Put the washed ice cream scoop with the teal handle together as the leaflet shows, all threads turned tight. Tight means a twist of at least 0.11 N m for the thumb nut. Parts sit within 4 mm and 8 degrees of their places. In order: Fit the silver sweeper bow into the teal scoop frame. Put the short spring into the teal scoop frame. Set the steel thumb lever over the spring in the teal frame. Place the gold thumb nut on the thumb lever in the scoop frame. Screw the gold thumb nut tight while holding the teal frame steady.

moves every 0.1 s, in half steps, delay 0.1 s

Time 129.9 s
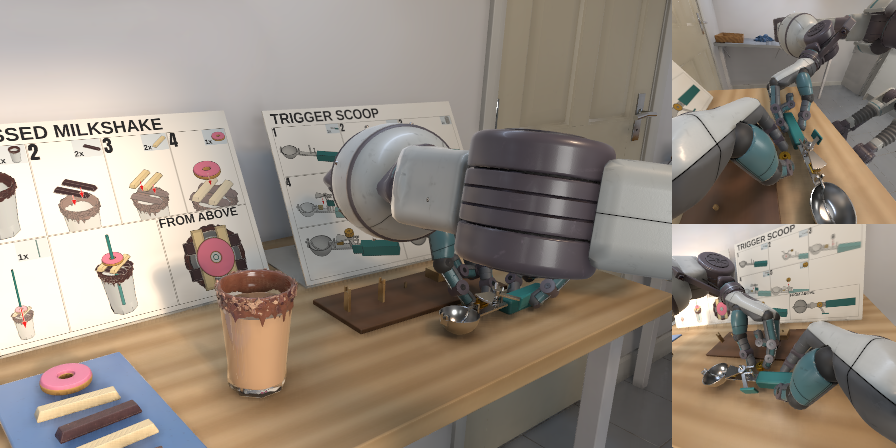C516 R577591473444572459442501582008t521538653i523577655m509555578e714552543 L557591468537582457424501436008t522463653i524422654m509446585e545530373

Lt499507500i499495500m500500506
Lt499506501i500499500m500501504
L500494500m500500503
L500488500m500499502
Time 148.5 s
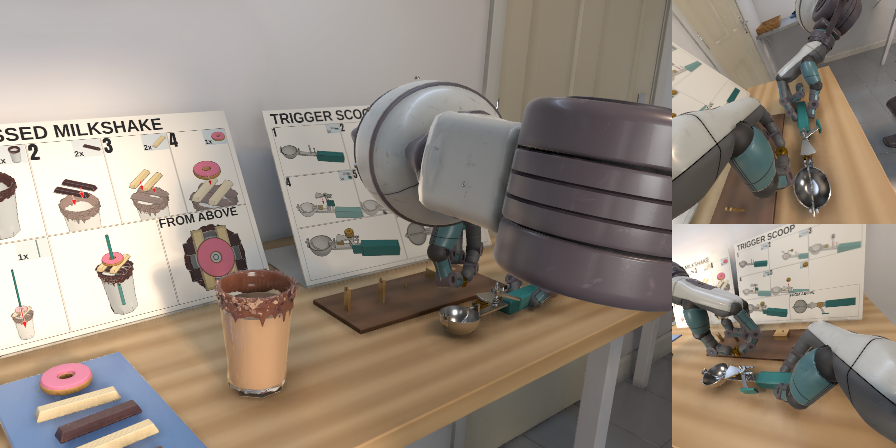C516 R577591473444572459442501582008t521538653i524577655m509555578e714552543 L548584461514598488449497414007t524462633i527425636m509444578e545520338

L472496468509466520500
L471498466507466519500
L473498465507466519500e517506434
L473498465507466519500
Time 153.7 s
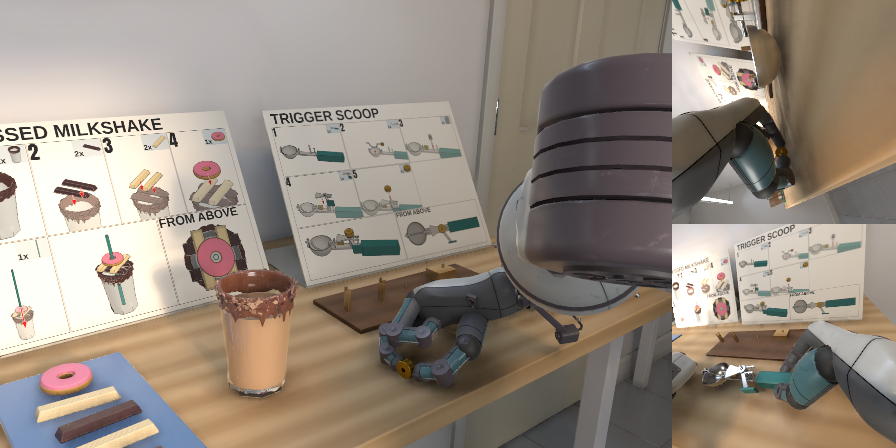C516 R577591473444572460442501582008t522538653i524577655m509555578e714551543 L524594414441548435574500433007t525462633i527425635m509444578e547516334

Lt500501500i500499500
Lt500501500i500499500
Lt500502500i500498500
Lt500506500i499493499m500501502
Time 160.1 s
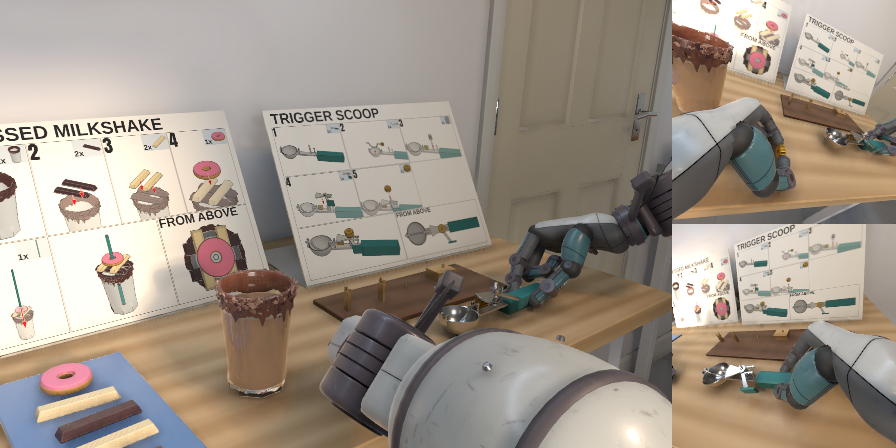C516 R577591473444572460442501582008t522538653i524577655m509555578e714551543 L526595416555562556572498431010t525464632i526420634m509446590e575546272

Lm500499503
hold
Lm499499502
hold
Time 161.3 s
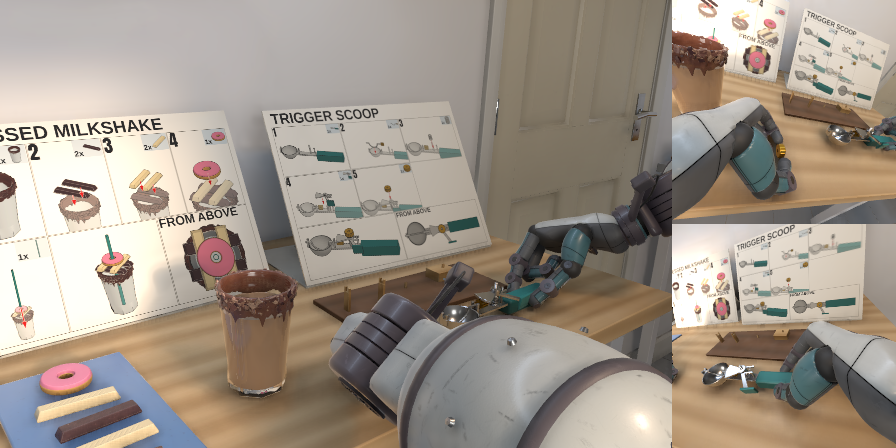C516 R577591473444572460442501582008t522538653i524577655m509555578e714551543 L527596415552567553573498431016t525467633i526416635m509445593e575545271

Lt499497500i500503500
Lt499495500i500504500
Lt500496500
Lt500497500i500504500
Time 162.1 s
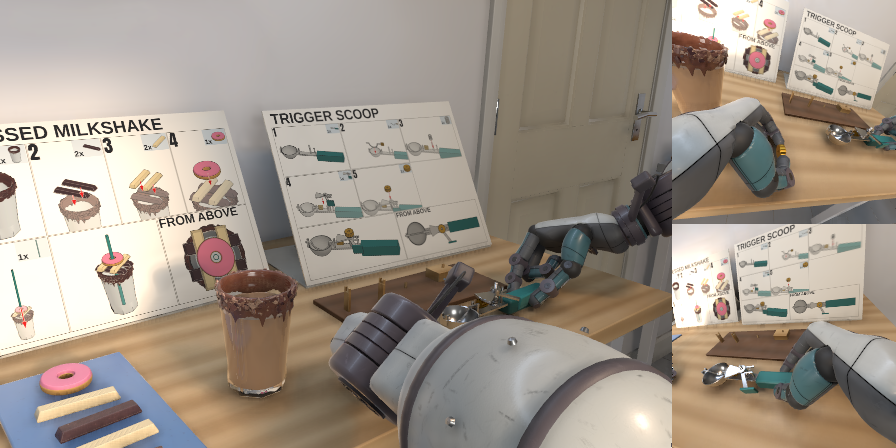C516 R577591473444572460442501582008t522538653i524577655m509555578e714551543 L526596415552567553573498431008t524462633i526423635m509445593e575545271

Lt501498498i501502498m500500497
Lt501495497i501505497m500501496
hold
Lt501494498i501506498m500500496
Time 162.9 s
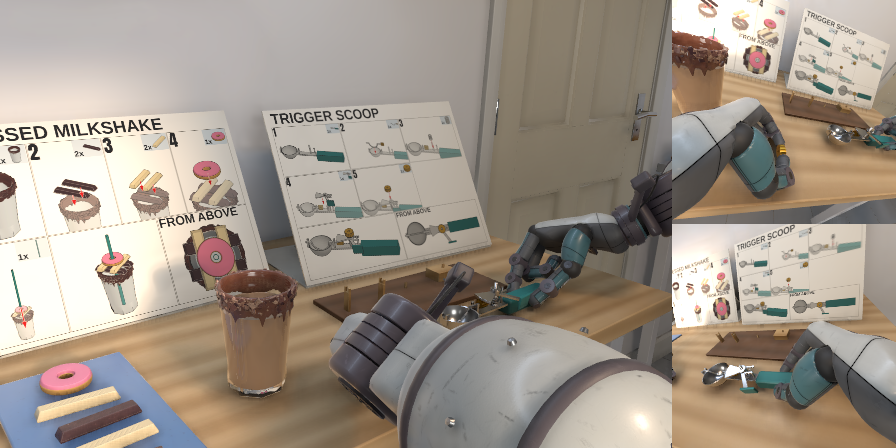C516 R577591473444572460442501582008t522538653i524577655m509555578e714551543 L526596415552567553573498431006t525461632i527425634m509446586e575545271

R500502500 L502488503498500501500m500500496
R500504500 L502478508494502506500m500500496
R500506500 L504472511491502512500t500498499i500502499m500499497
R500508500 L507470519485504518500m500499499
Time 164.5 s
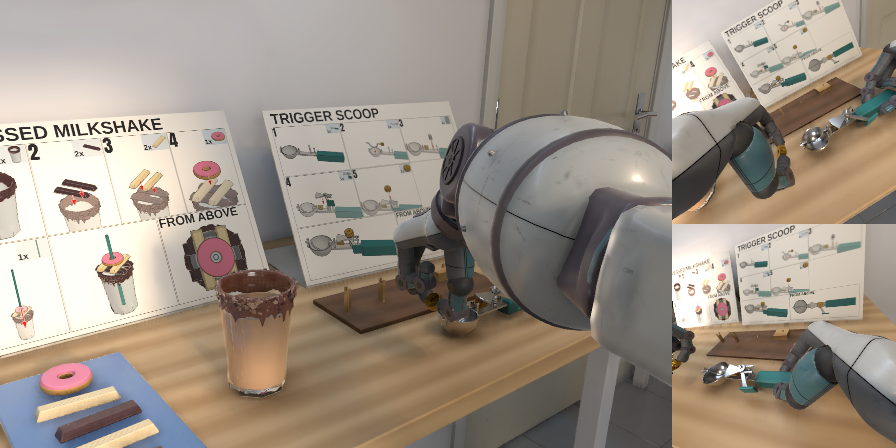C516 R577591473443572460442500581008t523538653i524577655m509555578e715552543 L535582434505599510553506415007t524462633i526424635m509445581e560527292

L528492537485516530500
L531492537486514531500
L533494536489514532500
L537496536489516532500
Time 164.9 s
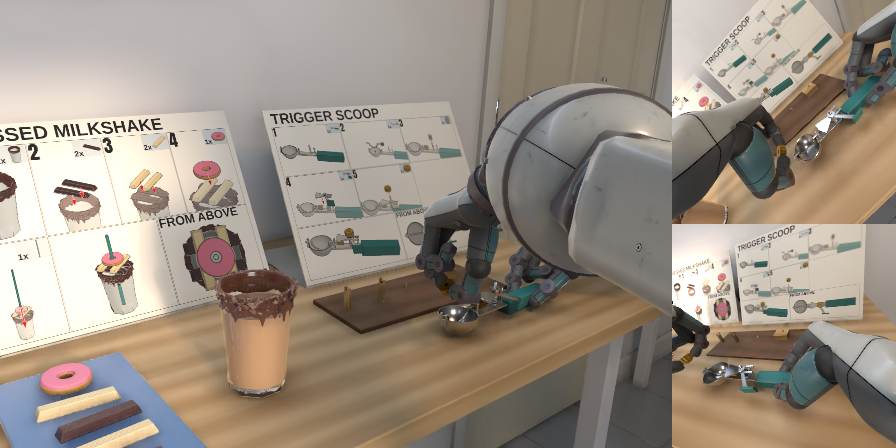C516 R577591473443572460442500581008t523538653i524577655m509555578e715552543 L541579442481598499541507409007t524462633i526424635m509445581e555517305

L538498533490516531500
L540498532491516533500e486476555
L540498532491516533500e486478559
L540500532491516533500
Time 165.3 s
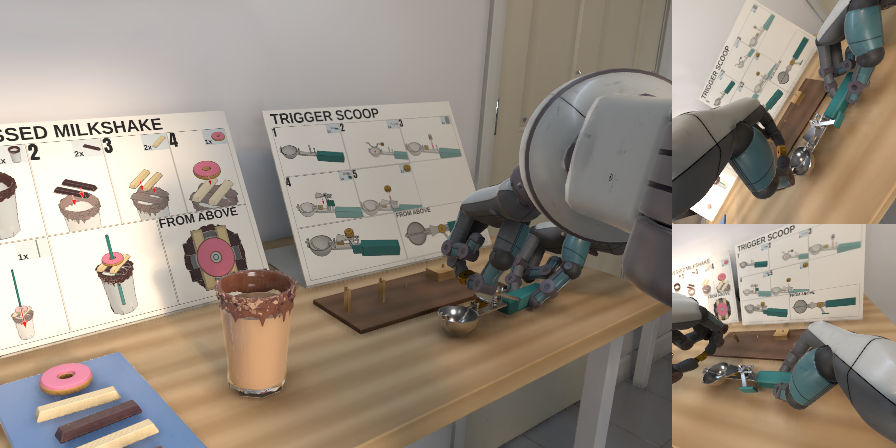C516 R577591473443572459442500581008t523538653i524577655m509555578e715552543 L547578448461592496530509405007t524462633i526424635m509445581e553513313

L541502534491516533500t500497499
L537506532494514529500
L533510529495512524500
L525514523496508516500
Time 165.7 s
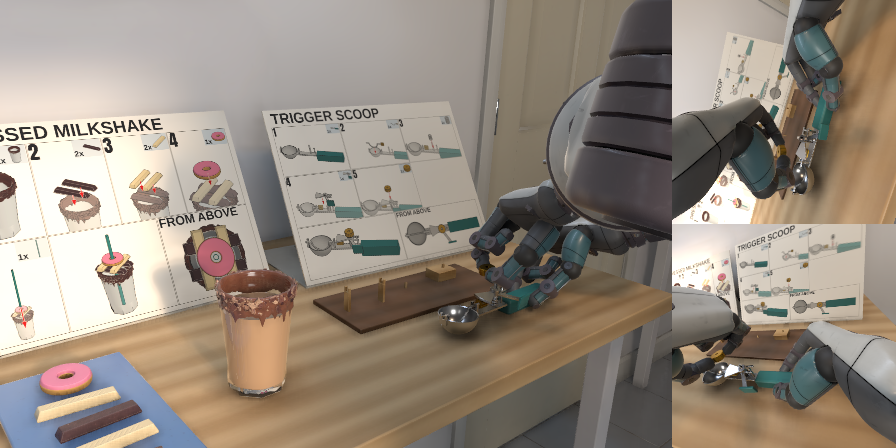C516 R577591473443572459442500581008t523538653i524577655m509555578e715552543 L555577455440580497517509402007t524462633i526424635m509445581e550507327

L519514517497504511500
Rt501532488i505467486 L512512512499502505500
hold
hold
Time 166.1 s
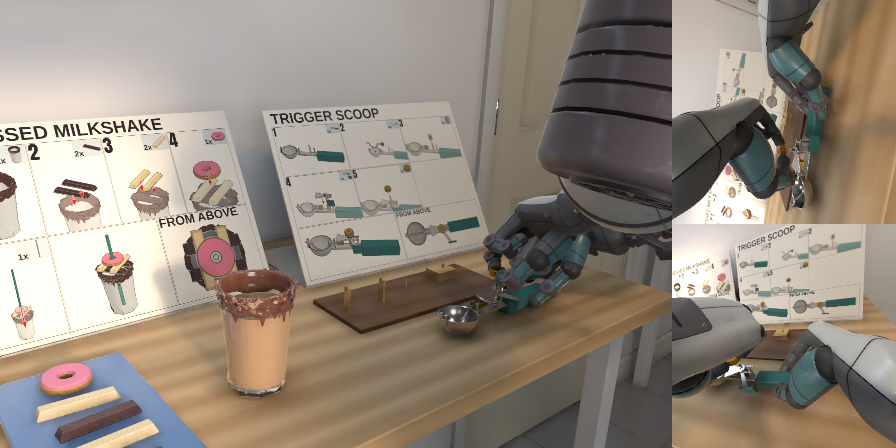C516 R577591473443572459442500581008t523538653i525577655m509555578e715552543 L559580459433574498512508401007t524462633i526424635m509445581e549505336

hold
hold
hold
L496502500
hold
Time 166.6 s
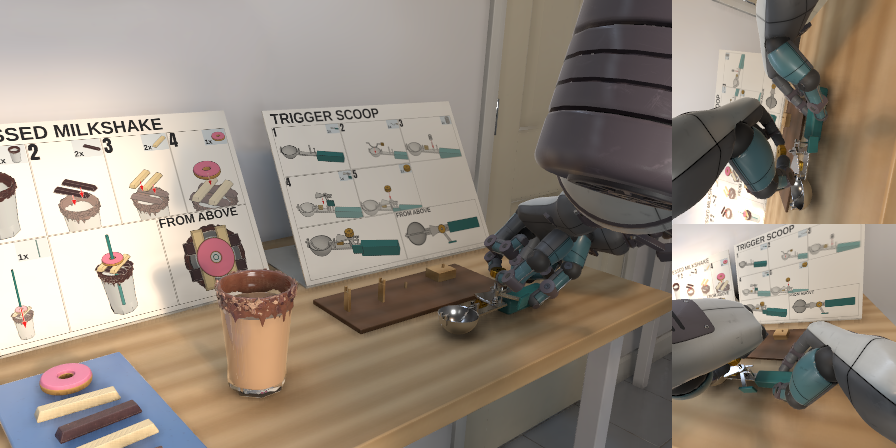C516 R577591473443572460442500582008t524538653i526577655m509555578e715552543 L559580459433574498512508401007t524462633i526424635m509445581e549505336

L496502500
hold
hold
L499502503
L499504503
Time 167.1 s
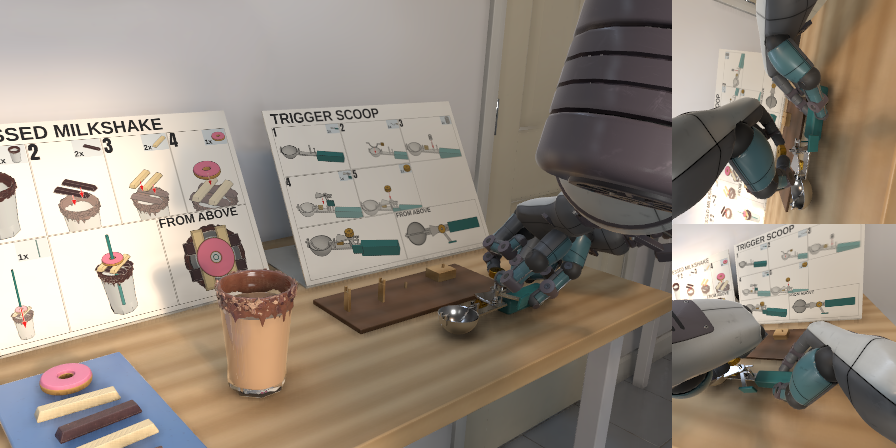C516 R577591473443572460442500582008t524538653i526577655m509555578e715552543 L559580459433574498512508401007t524462633i526424635m509445581e549505335

L500506504t500496499i500504499m500499499
L500508504
L499508503
hold
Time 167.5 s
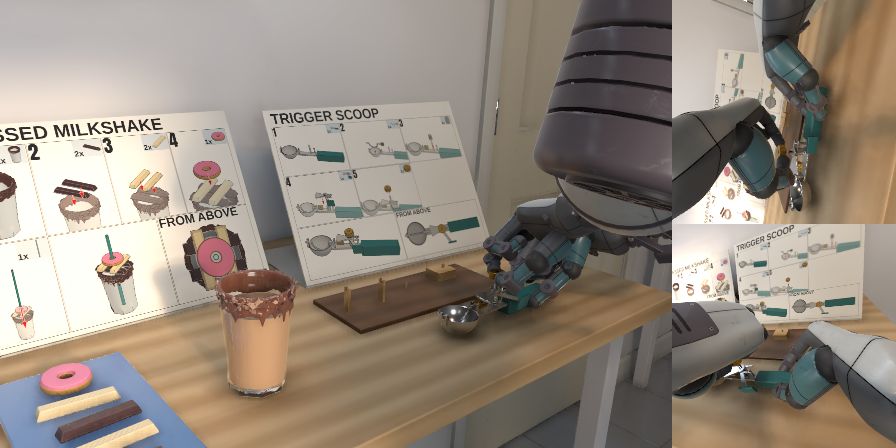C516 R577591473443572460442500582008t524538653i526577655m509555578e715552543 L559581459433574498512508401007t524462633i526425636m509445581e549505337

hold
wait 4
L499504503
hold
L498506501
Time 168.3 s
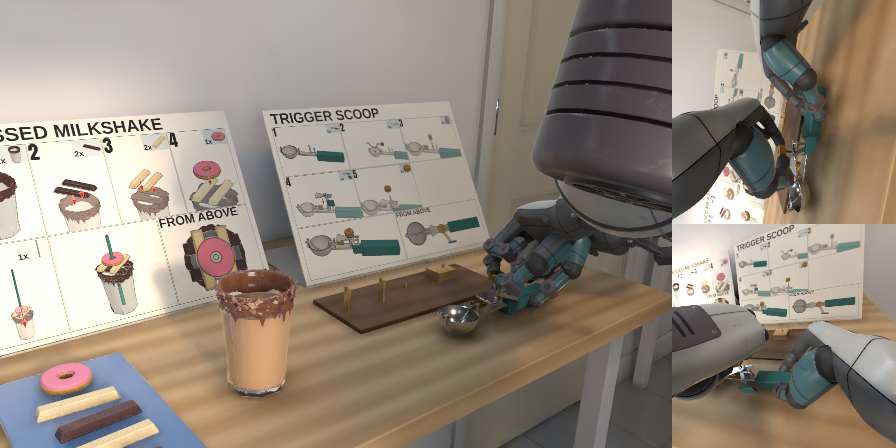C516 R577591473443572460442500582008t524538653i526577655m509555578e715552543 L559581459433574498512508401007t524462633i526425636m509444581e549505337

hold
L500506500
L500506500
L498508501
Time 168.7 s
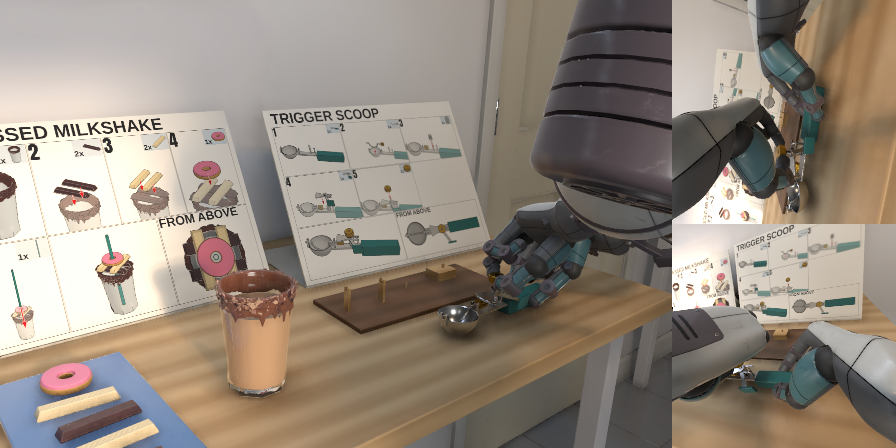C516 R577591473443572460442500582008t524538653i526577655m509555578e715552543 L559582459433574498512508401007t524462633i526425636m509444581e549506337

L498506501
hold
hold
hold
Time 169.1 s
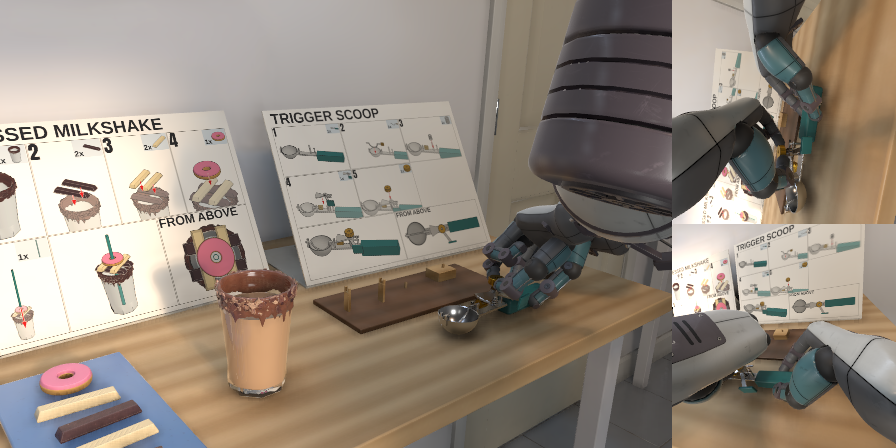C516 R577591473443572460442500582008t524538653i526577655m509555578e715552543 L559583459433574498512508401007t524462633i526425636m509444581e548506337

hold
Lt500498500i500502499
Lt501500500i500501500
Lt500501500i500499500
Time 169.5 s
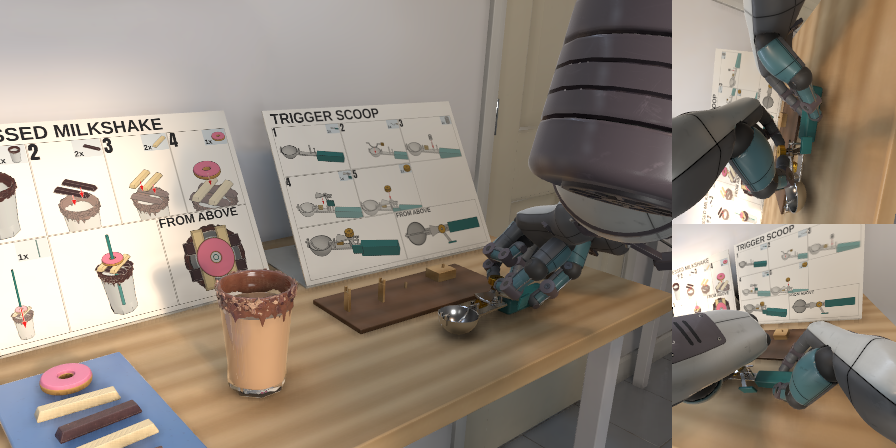C516 R577591473443572460442500582008t524538653i526577655m509555578e715552543 L559583459433574498512508401007t524462633i526425636m509444581e548506337

hold
L498502501t500501500i500499500
Lt500501500i500498500
Lt500506501i499494499m500500501
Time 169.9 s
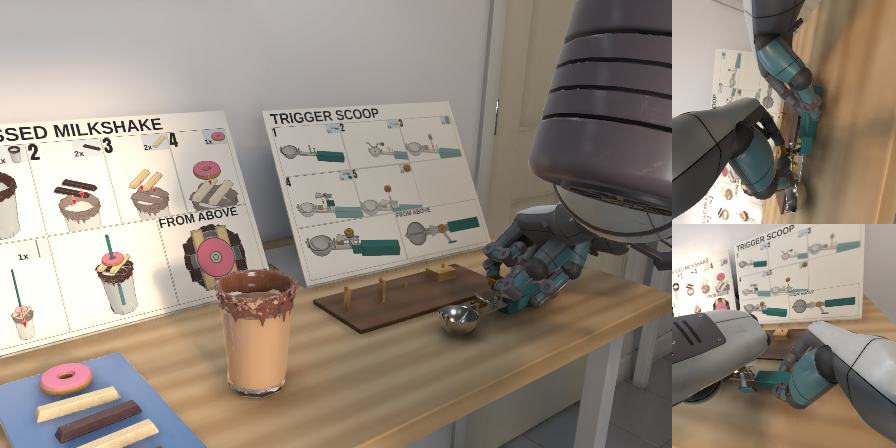C516 R577591473443572460442500582008t524538653i526577655m509555578e715552543 L559583459433574498512508401009t524464634i526423636m509444581e548506337

Lt500507499i499492499m500501506
Lt500505500m500500507
Lt500500499m500500507
L498500501m500500506
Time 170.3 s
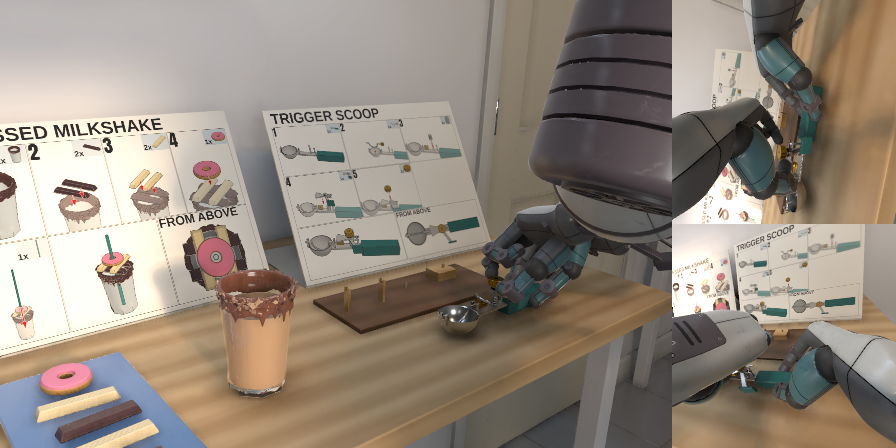C516 R577591473443572460442500582008t524538653i526577655m509555578e715552543 L559583459433574498512508401019t524470633i525416635m509445585e548506337

L498496501501500497500m500501505
Rt502532488 L498490501502498492500
L497484499504496484500m500500502e503502473
L497482499504496475500m500500501e504504463
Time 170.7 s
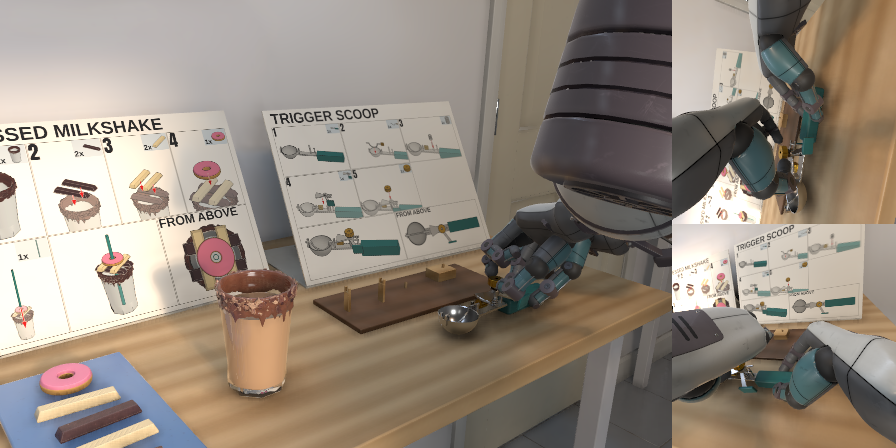C516 R577591473443572460442500582008t524538653i526577655m509555578e715552543 L559582459435576498513508401018t524468633i525415635m509446592e549506336

L496482498504494467500e506506462
L497482499505494465500
L496486500507492464500
L496488500507492464500
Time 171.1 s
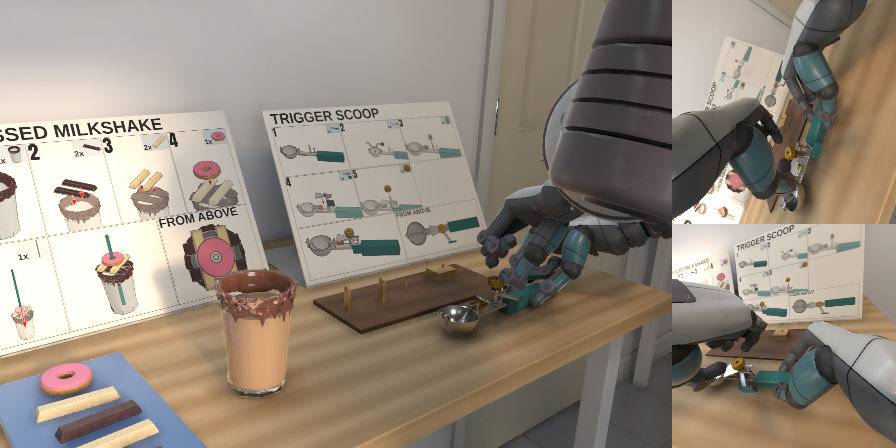C516 R577591473443572460442500582008t524538653i526577655m509555578e715552543 L560579459452588498518508402017t524468633i525415635m509446593e550507329

L496490500507494464500
L497490499507494464500
L496492500507494464500
L496494500506494466500
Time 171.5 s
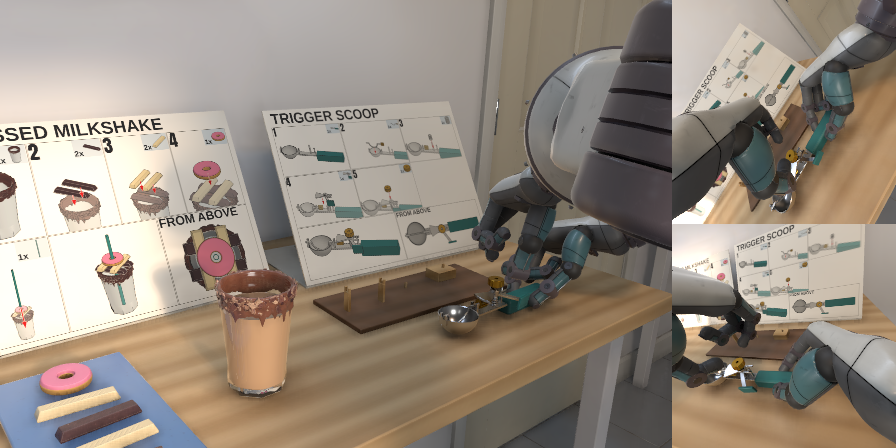C516 R577591473443572460442500582008t524538653i526577655m509555578e715552543 L561576459476597501525507403017t524468633i525415635m509446593e551509322

L496498500505494469500
L497498499503494477500
L497500499503498489500
L498502501501500497500
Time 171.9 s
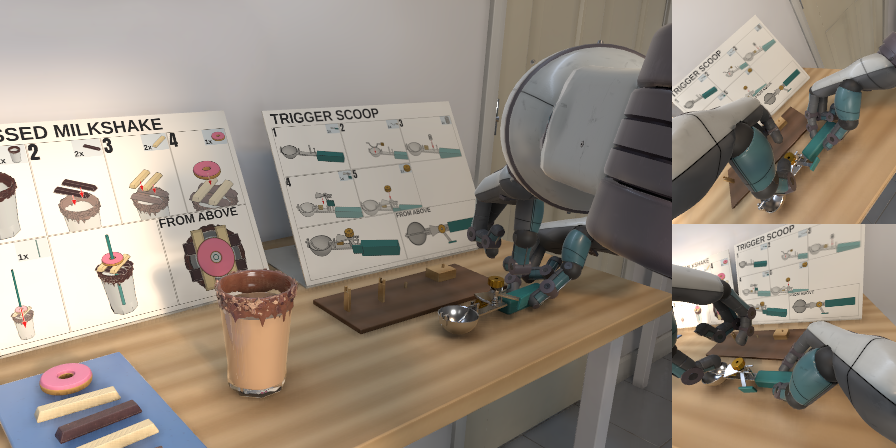C516 R577591473443572460442500582008t524538653i526577655m509555578e715552543 L561575459498600504531505405017t524468633i525415635m509446593e551511318

hold
hold
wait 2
Lt501503505i499496507
Lt501515516i497482517
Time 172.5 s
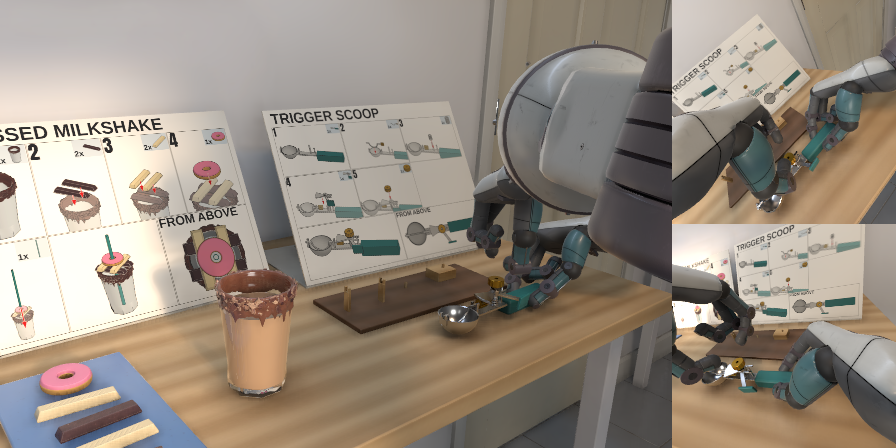C516 R577591473443572460442500582008t524538653i526577655m509555578e715552543 L561575459498600504531505405017t524468633i525415635m509446593e551511318

Lt499529520i496466518
Lt501538514i498466510
Lt498531504i500475501
Lt497518498
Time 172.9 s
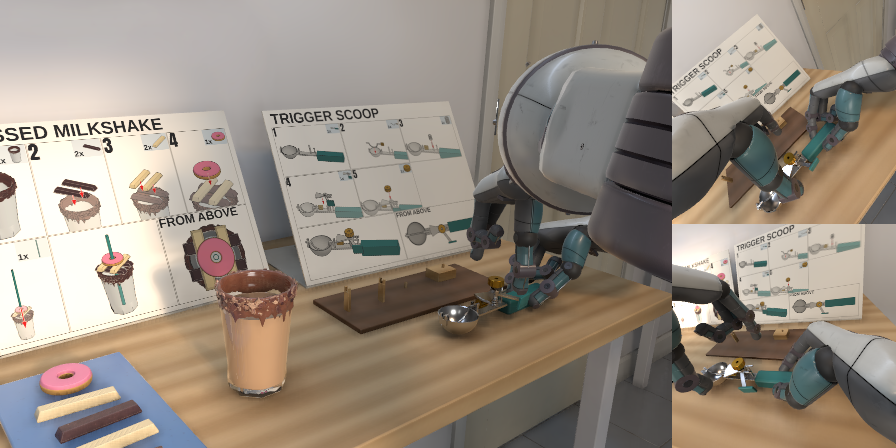C516 R577591473443572460442500582008t524538653i526577655m509555578e715552543 L561575459498600504531505405070t524502654i521378654m509446593e551511318

Lt497507498
Li500499500
Rt501529490i503469487 Lt499495501i499508502
Rt500524493i502474490 Lt500490502i500512502
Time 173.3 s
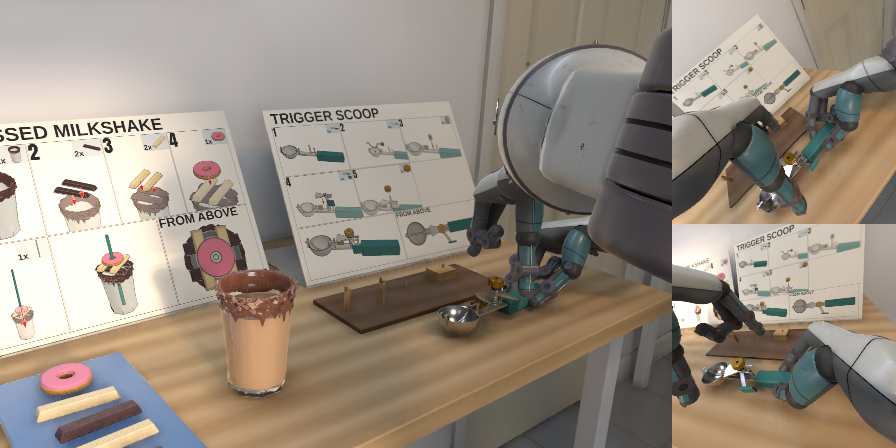C516 R577591473443572460442500582008t524538653i526577655m509555578e715552543 L561575459498600504531505405085t522514652i522370653m509446593e551511318

R499516498t500520494i502478492 Lt500488501i500511501
R499518498t500518495i502481493 Lt500489500i500506499
R499520498t500516496i501483494 Lt500490500i500504498
Rt500515496i501484495 Lt500490500i500505499
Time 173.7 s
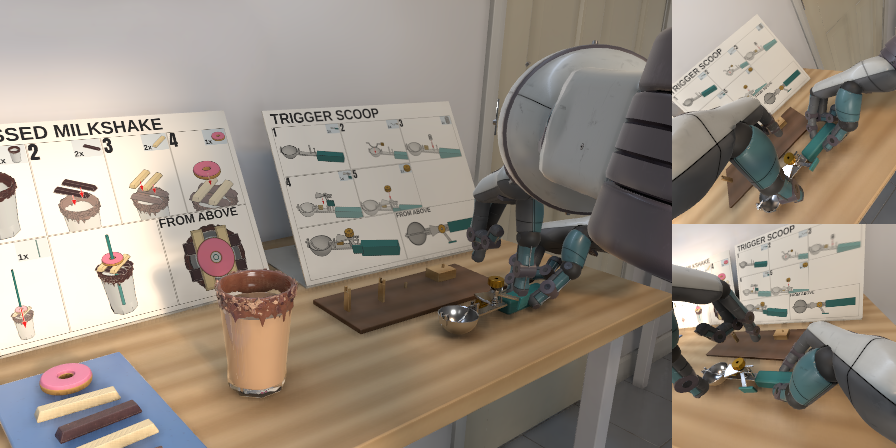C516 R577591473443572459442500581009t524537653i525577655m509555578e715552543 L561575459498600504531505405063t522499653i522386655m509446593e551511318

Rt499514496i502485496 L497504502t500489500i500507500
Ri502486496 Lt500490500i500510500
R500520500t499513497 Lt500490500i500511500
Ri501486496 L498502501t500491500i500511500
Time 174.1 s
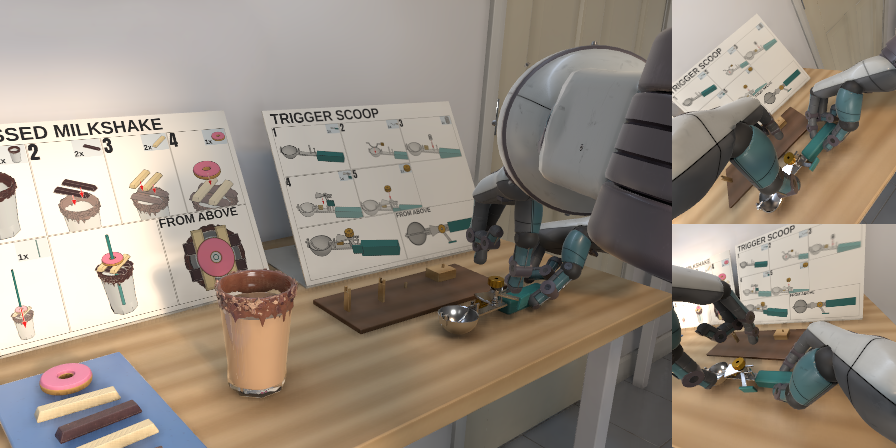C516 R577591473443571459442500581009t524537653i524578655m509555578e715553543 L561576459498600504531505405046t522487653i522396655m509446593e551511318

Rt499512497 Lt500491500i500510500
Ri501487496 L498504501t500491500i501511500
Lt500491500i501511500
L498504501t500491500i501507500
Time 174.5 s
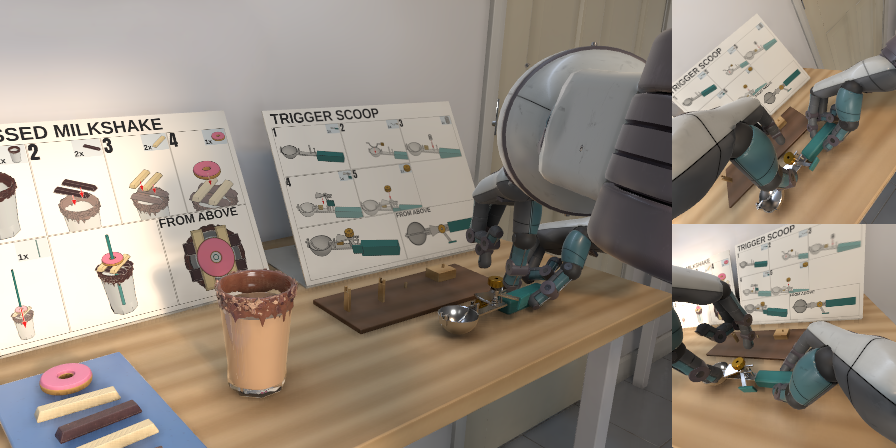C516 R577591473443571459442500581009t524537653i524577655m509555578e715553543 L561576459498600504531505405029t522477654i522409655m509446593e551511318

Lt500491500i500506500
L498504501t500497500i500504500
Lt500496500e498508501
L498504501t500497499i500505499m500500499
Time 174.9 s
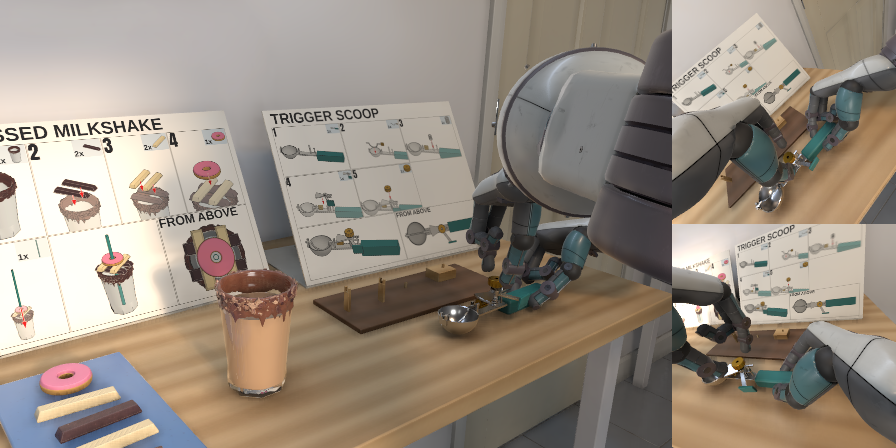C516 R577591473443571459442500581009t524537653i524578655m509555578e715553543 L561576459498600504531505405017t522468654i523416655m509446593e551511318

L498504501t500499500i500501500m500500501
L498504501t500499500m500500501
L498506501m500500501
L498506501
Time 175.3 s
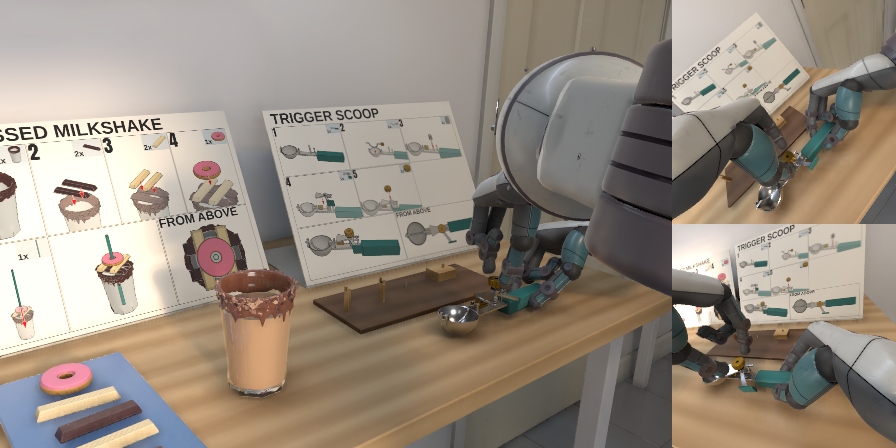C516 R577591473443571459442500581009t524537653i524577655m509555578e715553543 L561577459498600504531505405014t522466653i523418655m509446593e551512318

L498506501
L498506501
L498506501
L498506501
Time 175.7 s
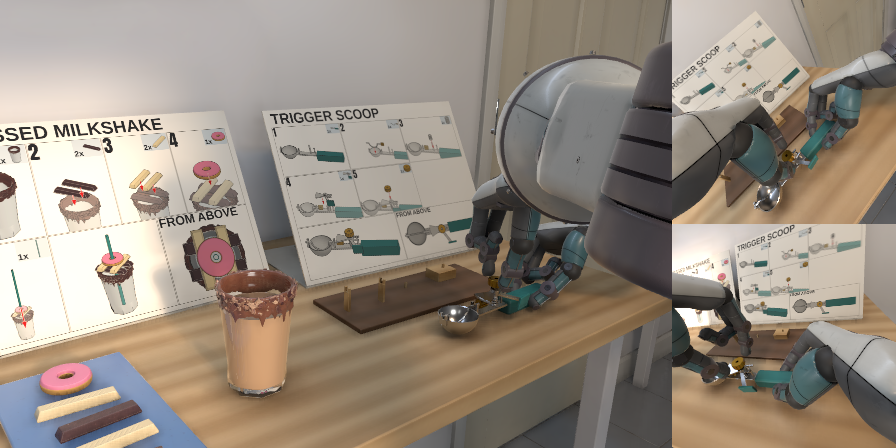C516 R577592473443571459442500581009t524537653i524577655m509555578e715553543 L561578459498600504531505405014t522466653i523418655m509446593e551513318

L499508503
L499508503
L498508501
L498508501
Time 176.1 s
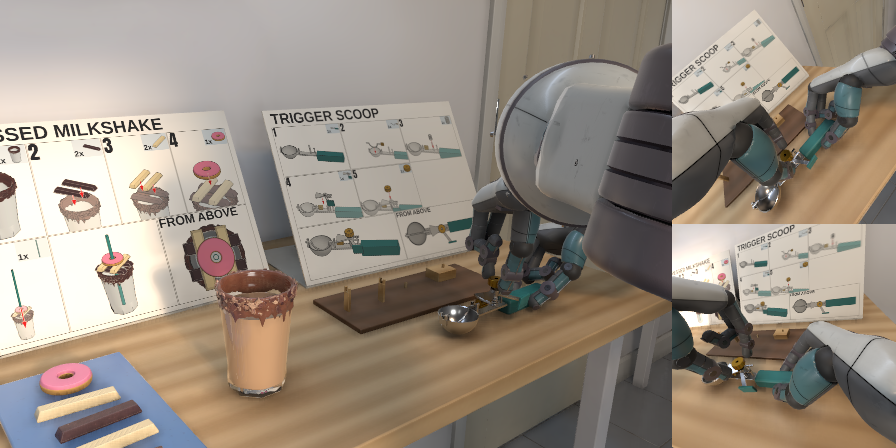C516 R577592473443571459442500581009t524537653i524577655m509555578e715553543 L561579459498600504531505405014t522466653i523418655m509446593e551513318

hold
L498504501
hold
hold
Lt500496500i501504500
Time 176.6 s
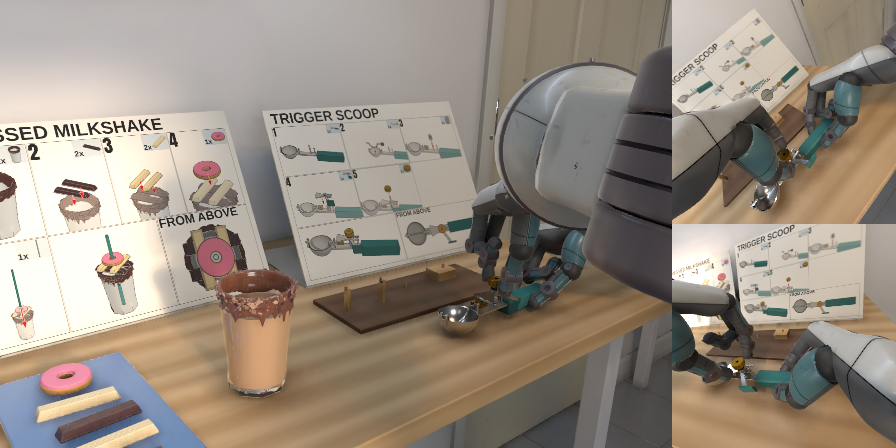C516 R577592473443571459442500581009t524537653i524578655m509555578e715553543 L561580459498600504531505405014t522466653i523418655m509446593e551513318

Rt498512497 Lt500494500i501505500
Li501506500
Lt499495500i500505500
Lt500499499i500502499
Lt500495498i500505498m500500498
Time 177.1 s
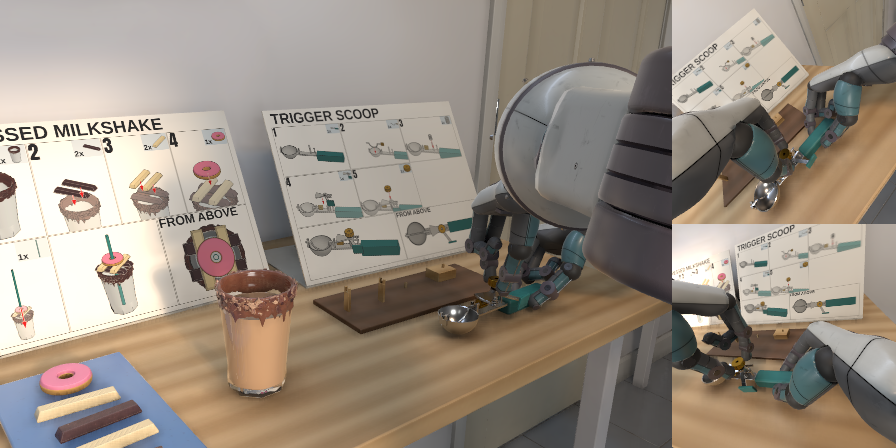C516 R577592473443571459442500581009t524537653i524578655m509555578e715553543 L561580459498600504531505405007t521461654i524422656m509446593e551513318

Lt501493498i501507498m500501496
hold
Lm500500496
Lm500500496
Lm500500496
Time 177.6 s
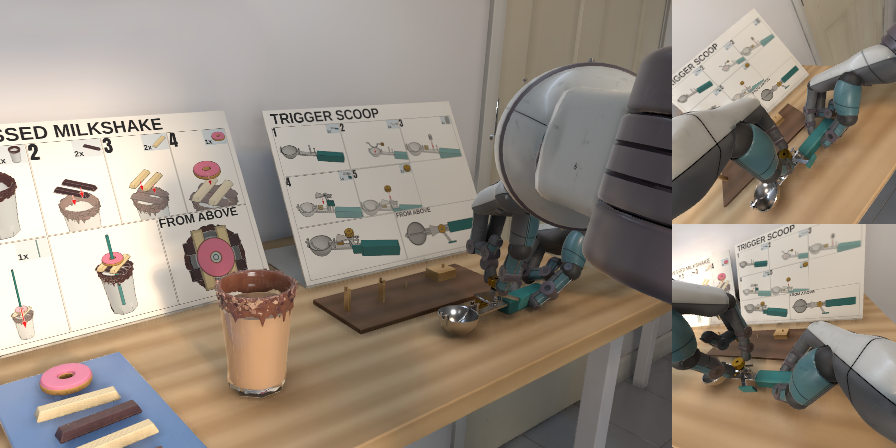C516 R577592473443571459442500581009t524537653i524577655m509555578e715553543 L561580459498600504531505405006t522461653i524423655m509446589e551513318

Lm500500496
hold
Lm500500496
hold
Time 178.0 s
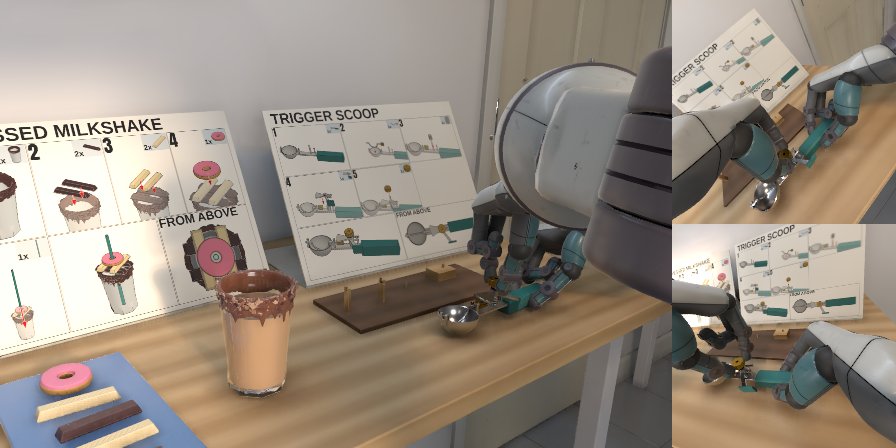C516 R577592473443571459442500581009t524537653i524577655m509555578e715553543 L561580459498600504531505405006t522461653i524423655m509446584e551513318

Lm500500496
hold
hold
Lm500498498
